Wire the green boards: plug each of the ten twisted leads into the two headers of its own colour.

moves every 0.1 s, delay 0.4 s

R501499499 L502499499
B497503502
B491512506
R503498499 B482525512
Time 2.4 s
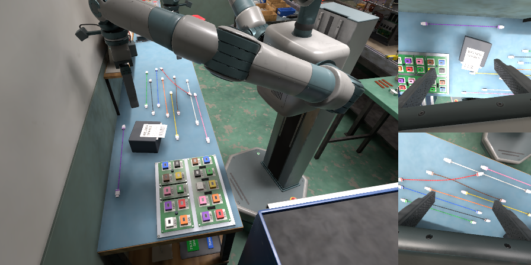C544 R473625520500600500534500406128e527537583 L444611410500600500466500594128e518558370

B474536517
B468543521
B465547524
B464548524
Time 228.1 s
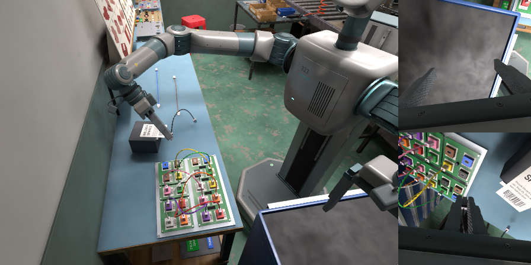C544 R473652396556581484476534591013e482596479 L576619295500600500455500589128e653577270

R512521487511503514500
R512522491508502513500
R511522494505501510500
R507519498
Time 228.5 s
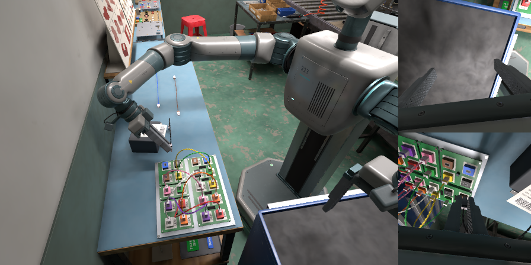C544 R474659388555583492485519597013e482597466 L576619295500600500455500589128e653577270

R505514500
hold
R502503501500500500500
hold
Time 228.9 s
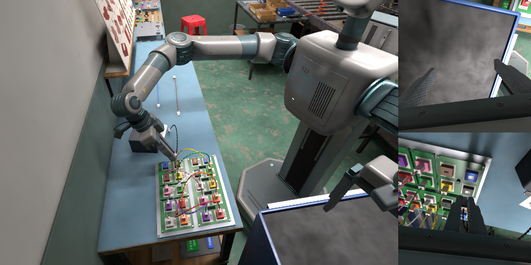C544 R477666385543590498485509598013e483596464 L576619295500600500455500589128e653577270

hold
hold
hold
hold
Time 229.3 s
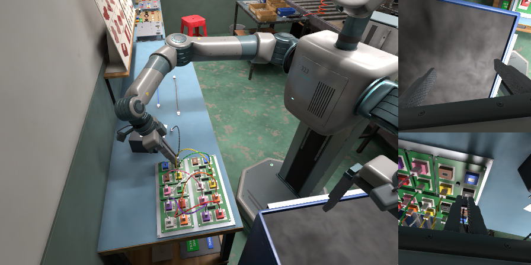C544 R478668385543590498485509598013e483597464 L576619295500600500455500589128e653577270

R500499503
hold
hold
hold
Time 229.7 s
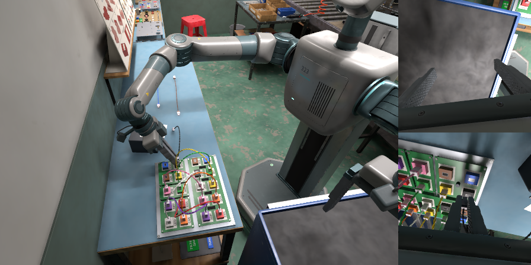C544 R478669385543590498485509598013e483597464 L576619295500600500455500589128e653577270

hold
hold
hold
hold
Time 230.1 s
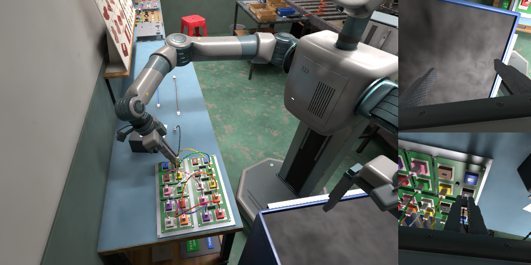C544 R478669386543590498485509598013e483597465 L576619295500600500455500589128e653577270

hold
hold
hold
hold
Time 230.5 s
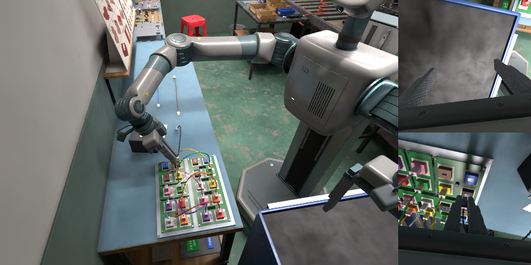C544 R478668386543590498485509598013e483597465 L576619295500600500455500589128e653577270

hold
hold
hold
hold
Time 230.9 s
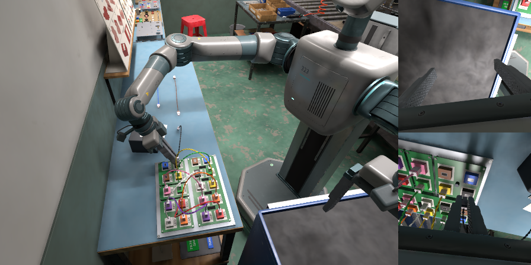C544 R478668386543590498485509598013e483597465 L576619295500600500455500589128e653577270

hold
hold
hold
hold
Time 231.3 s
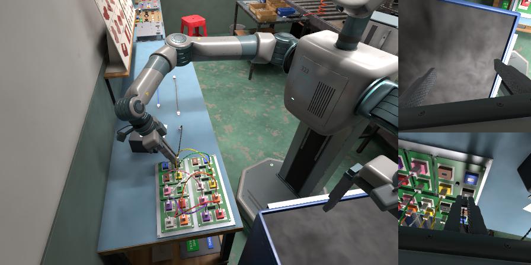C544 R478668386543590498485509598013e483597465 L576619295500600500455500589128e653577270

hold
hold
hold
hold
